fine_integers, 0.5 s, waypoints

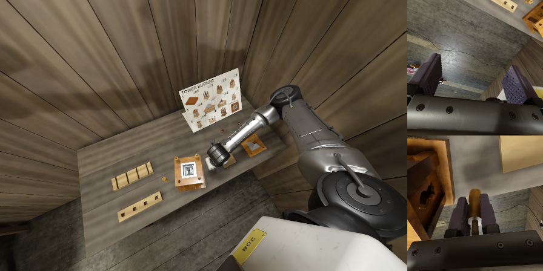R 311 -206 943, 1 0 -100, -32 -95 -1, 18. L 352 380 1466, 0 0 -100, 0 -100 0, 94. Base. Head -40 63. Camera 208 -41 1646, 35 -29 -89, -65 -76 0
31053,-20554,94253,-30953,5036,-99,1802,35173,38019,146637,31407,-3,-4,9400,0,0,0,-7012,10979

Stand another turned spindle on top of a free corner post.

31221,-13784,104187,-30239,8304,4,117,35182,38027,146649,31413,-3,-4,9400,0,13,1,-6997,10978
